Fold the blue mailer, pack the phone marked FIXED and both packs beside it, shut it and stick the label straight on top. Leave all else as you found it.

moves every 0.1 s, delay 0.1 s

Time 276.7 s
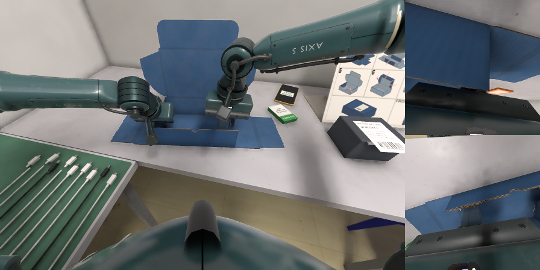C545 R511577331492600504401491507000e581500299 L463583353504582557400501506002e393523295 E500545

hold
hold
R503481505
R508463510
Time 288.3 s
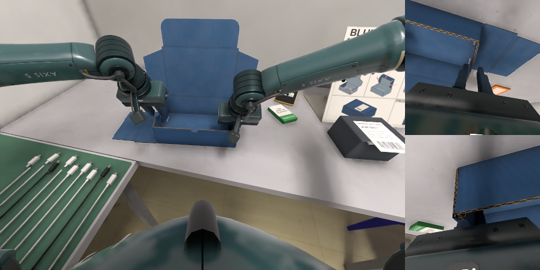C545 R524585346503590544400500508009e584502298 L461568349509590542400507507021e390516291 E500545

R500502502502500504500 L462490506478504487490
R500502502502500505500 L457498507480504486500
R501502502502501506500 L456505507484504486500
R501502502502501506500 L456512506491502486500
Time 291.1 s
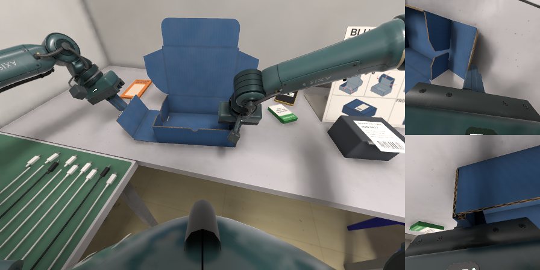C545 R524584346504590544400500508009e584501298 L437574353542591507409542505000e380528283 E500545

L510520499e503502504
L504512499
L503498499
L506487500
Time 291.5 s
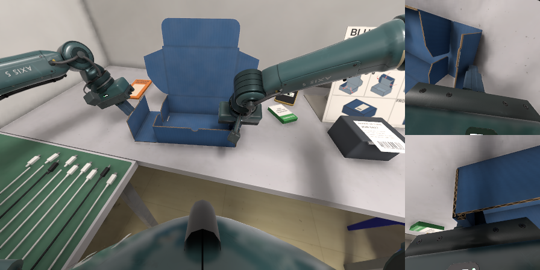C545 R524584346504590544400500508009e584501298 L441579353539592507408539505000e382528285 E500545

L508482500
L512481500
L515481499
L521481499
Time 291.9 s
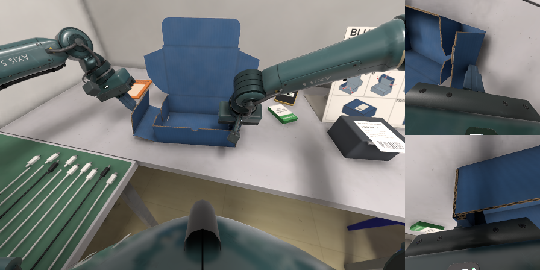C545 R524584346504590544400500509009e584501298 L445571353539592507408539505000e383525286 E500545

L526482498500500501515
L528485498503499507500
L527489498506499512530
L521494499507499513500e517481510
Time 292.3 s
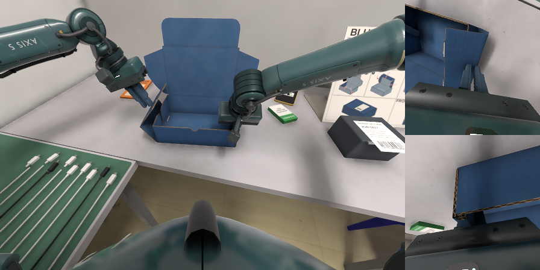C545 R524584346504590544400500509009e584501298 L456564352533594510406532506012e388521290 E500545

L513497500506499512529e515482507
L510498500505499511500
L510499500505499510515
L508502500505499509500
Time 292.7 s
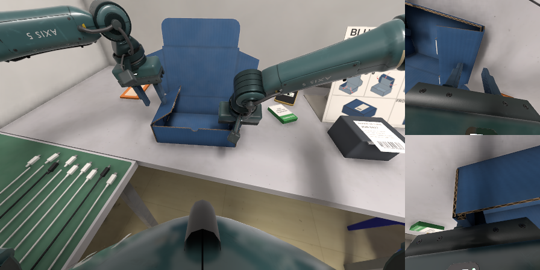C545 R524584346504590544400500509009e584501298 L463562352513597520401512506049e397512295 E500545

L505505500504500507504
L504508500504500506500
L505509500503500506500
L506510500502500504503
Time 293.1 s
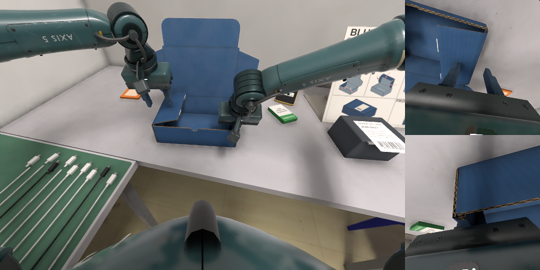C545 R524584346504590544400500509009e584501298 L465564352504597526400503506053e400511296 E500545

L506513500
L505516499
L504517500
L502519500
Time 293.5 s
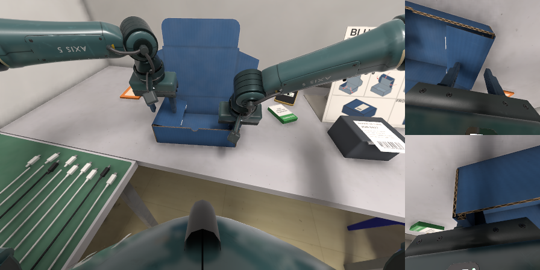C545 R524584346504590544400500509009e584501298 L467570351502596527400500506056e402512298 E500545

L500522500499500500493
L498525500
L495524501501500500486
L493517502504500500500
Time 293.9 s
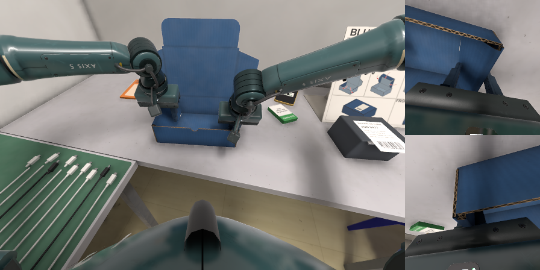C545 R524584346503590544400500509009e584501298 L467580351502596527400501506041e401517299 E500545

L492510503507500500481
L494505503509500500500
L494502504509500500470e492497494
L493503504510499500500
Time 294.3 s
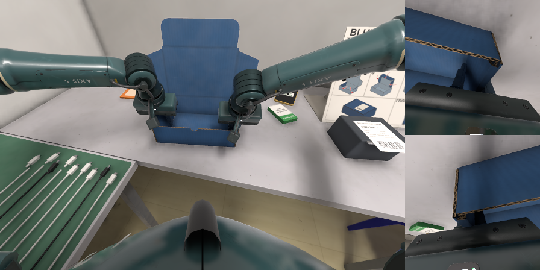C545 R524584346503590544400499508009e584502298 L465582352504593537400501507027e398518298 E500545

L494504505510499501500
L495504505507499502500
hold
L495505505501498502500
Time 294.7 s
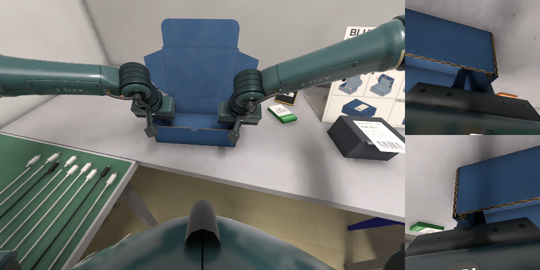C545 R524584346503590544400499509009e584502298 L465582352506588547400503508025e396517296 E500545

hold
hold
hold
R502502502 L493502503
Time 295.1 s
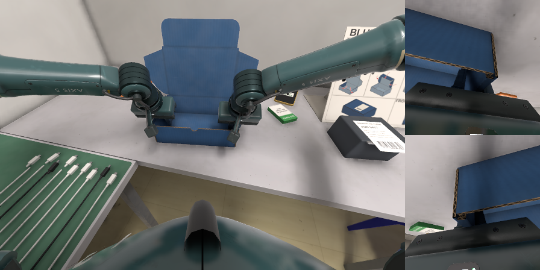C545 R524584346503590544400499509009e584502298 L465582352506588547400503508024e396517296 E500545

R504502501 L491500501
R507502501 L488499501
R510503501 L487499502
hold
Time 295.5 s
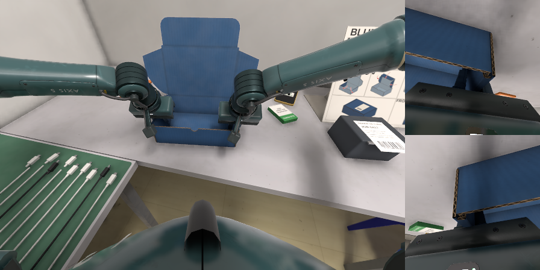C545 R524584346502589545400499508009e585501297 L465581351507588547400504508020e395517295 E500545

L488501503
R510503501
hold
L489502503
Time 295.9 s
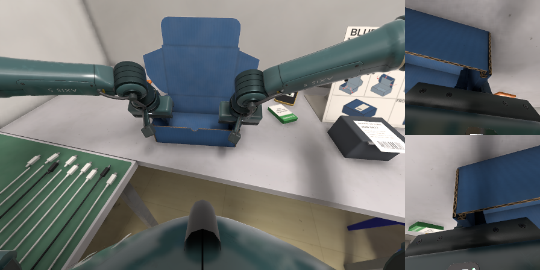C545 R524584346502589545400499508009e585501297 L464581351508588547400504508017e394517294 E500545

hold
L489502503500498504510
L491502502
L494502502500498505500
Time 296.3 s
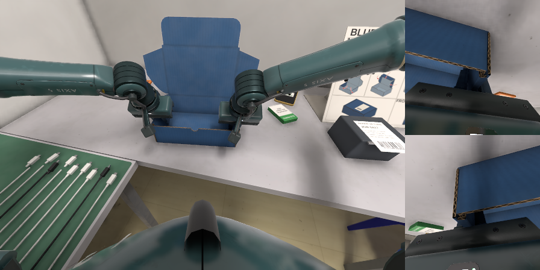C545 R524584346503590544400499508009e585501297 L463581352507588547400504507027e394517294 E500545

L500502501500498508500
L500503501499498513471
L499504501499498512500
L495505501
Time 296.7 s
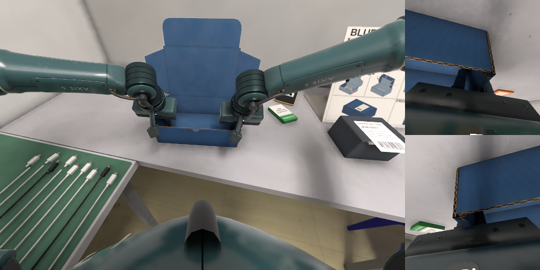C545 R525584346503590544400500508009e585501297 L465581352497588547400493506022e399516297 E500545

L492505501499499502500
L490505501499498501500
L490504501500498500500
L489503501501498498500
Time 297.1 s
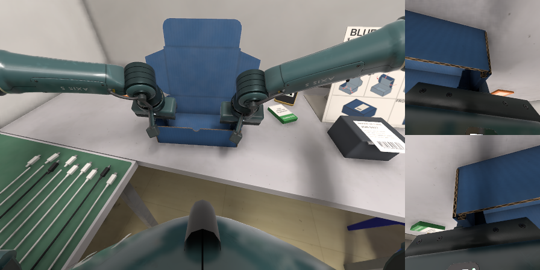C545 R525584346503590544400499508009e585501297 L464581352501588547400497507010e397516296 E500545

L488503502501498499500
hold
L489503503
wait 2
R504503501 L496506503501498501500
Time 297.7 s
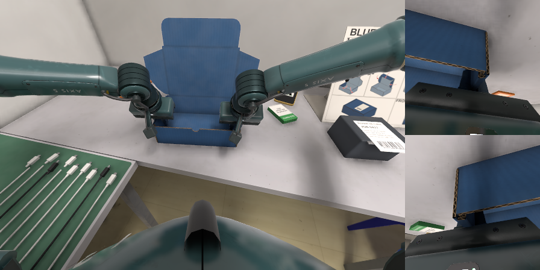C545 R524584346503590544400499508009e585501297 L464581351503588548400500507009e395517295 E500545

R501503501 L501509503502498500500
L502513503502498499500
L502517503502499499500
L502521503501499500500
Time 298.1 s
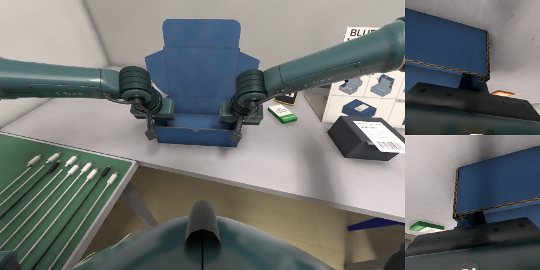C545 R525584346503590544400500508009e585502298 L464583352504586551400500507009e396518296 E500545

L502522503501499500500
L502521503
hold
hold
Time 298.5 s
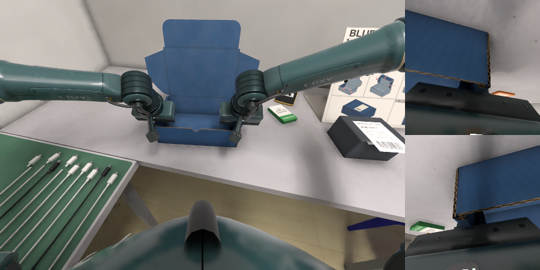C545 R525585346503590544400499508009e585502298 L465583353504586551400500507009e396519297 E500545

R500501501502499499515 L501511501498499500515
R500500501502499499521 L501502500495499500521
R500499500502499500500 L502498501
R501498500 L501497502
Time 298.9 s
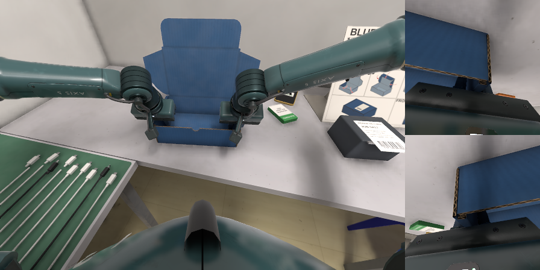C545 R525584346503590545400500507023e585501297 L465583352504589546400501506025e396518296 E500545

R501499500 L500497501501499500500
hold
hold
hold
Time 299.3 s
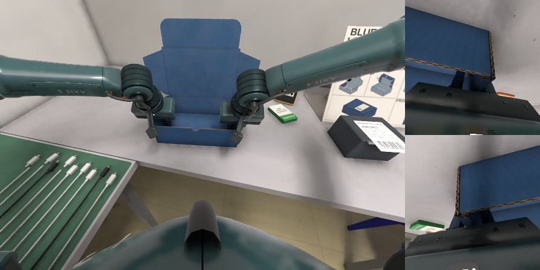C545 R525583346503589545400500507030e586501297 L465582352503588547400501505030e396518296 E500545

hold
R500500500500500500485 L500500500500500500485
hold
hold
hold
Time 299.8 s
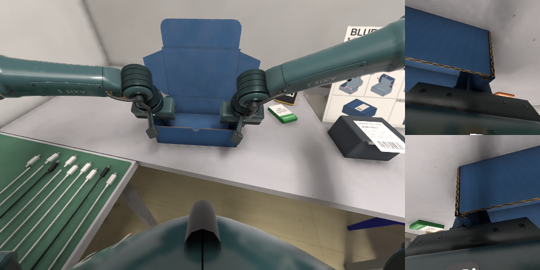C545 R525583346503589545400500507016e586501297 L465582352503588547400501505015e396518296 E500545

R500500501500500500493 L500500500500500500493
hold
hold
hold
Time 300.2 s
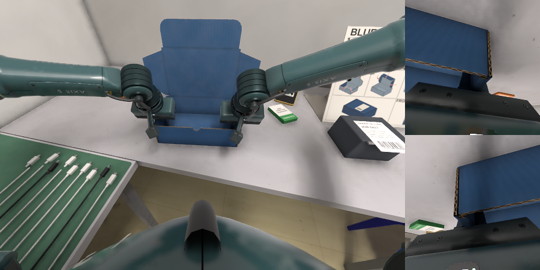C545 R525583346503589545400500507009e586501297 L465582352503588547400501506009e396518296 E500545

R500501499500499500497 L500500499500499500497
R503501497500497500500 L503500493500497500500
R506500495500495500500 L506500486500495500500e505494502
R507500495500494500500 L507500483500494500500
R506501496500494500500 L506500484500494500500
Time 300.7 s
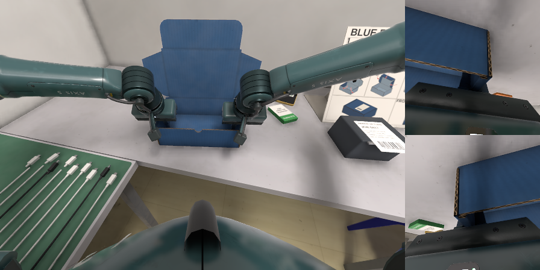C545 R526583345501589546400500503009e588501295 L466582349502588547400501502009e397517296 E500545

R504501497 L504500491500496500500
L502500497
hold
hold
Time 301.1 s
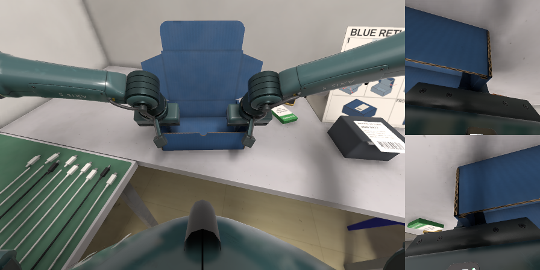C545 R528584344498589546400499497009e591502294 L468582344499588547400501497009e399516297 E500545

R500501500500500500517 L500501500500500500517
hold
hold
hold
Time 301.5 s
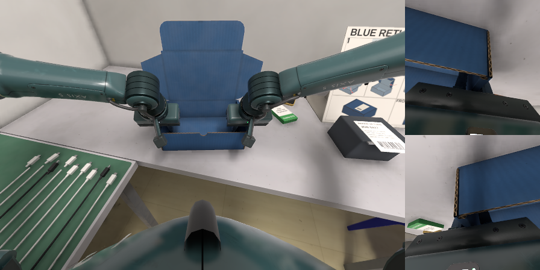C545 R528584344498589545400499497026e591502294 L468582344499588547400501497025e399516297 E500545

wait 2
R500500501500500500504 L500500500500499500504
R500499501 L500499500
R501487498 L500488497500500500500
R501466492 L501469491
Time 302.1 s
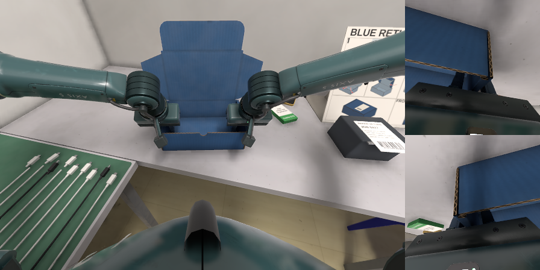C545 R528583344498589545400499497030e592501293 L468582344499588547400501496030e399515297 E500545

R505455492501502501504e511479480 L498457488500498499500
R512459497501506503500e514484479 L492457490500495497500
R522472507502513507512e520496481 L481463497499487492514
R533484519503522512500e525505482 L470470504499476486500
